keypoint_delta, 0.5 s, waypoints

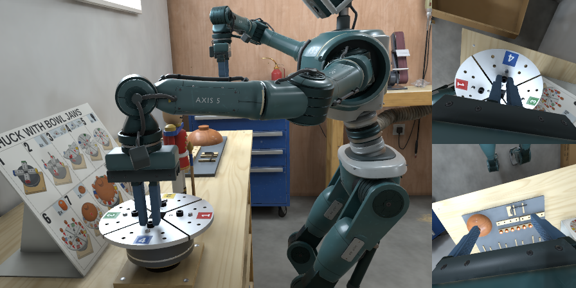R 22 120 1298, 0 100 0, -13 0 -99, 110. L -129 278 574, 0 100 1, -100 0 6, 12. Base. Camera 403, -1 26 97, 100 6 0

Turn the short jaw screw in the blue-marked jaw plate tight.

R500500500 L500500500485500503515500496 B500500500
